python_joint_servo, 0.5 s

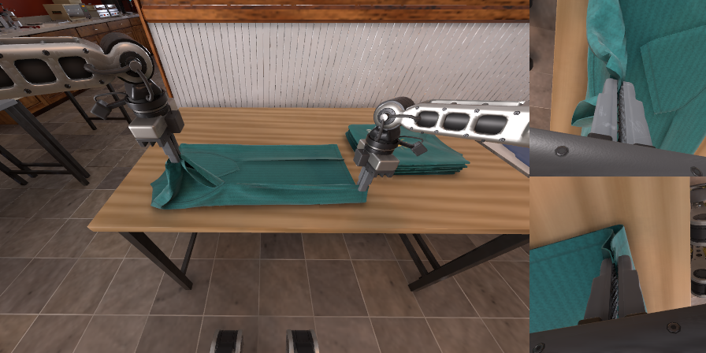R joints 97 48 -112 86 -79 79 -55, 473 -281 864, -12 0 -99, -99 0 12, 4. L joints 109 47 -106 98 -81 84 -40, 473 221 973, 6 1 -100, 100 0 6, 4. Torso joints 377. Base. Head 0 45. Camera 121 0 1253, 71 0 -71, 0 -100 0
right.servo_j([1.701, 0.831, -1.963, 1.501, -1.383, 1.381, -0.957])
right.gripper.move(0.004)
left.servo_j([1.896, 0.817, -1.845, 1.719, -1.411, 1.470, -0.702])
left.gripper.move(0.004)
torso.move(0.377)
base.move(0.000, 0.000, 0.000)
head.move(0.001, 0.785)

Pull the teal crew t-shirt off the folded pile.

right.servo_j([1.663, 0.752, -1.948, 1.346, -1.345, 1.410, -1.032])
right.gripper.move(0.006)
left.servo_j([1.810, 0.699, -1.837, 1.467, -1.460, 1.397, -0.824])
left.gripper.move(0.006)
